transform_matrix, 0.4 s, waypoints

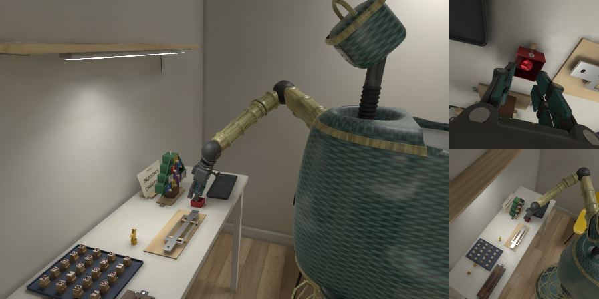R 675 -243 58, 31 3 -95, -9 100 0, 40. Base. Camera 106 846 722, 35 -87 -34, -92 -38 3
matrix: -0.946 -0.091 0.312 0.675 -0.086 0.996 0.029 -0.243 -0.313 0.001 -0.950 0.058; gripper: 0.040
base: 0.000 0.000 0.000

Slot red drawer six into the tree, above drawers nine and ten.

matrix: -0.946 -0.091 0.313 0.675 -0.086 0.996 0.029 -0.243 -0.314 0.001 -0.949 0.058; gripper: 0.058
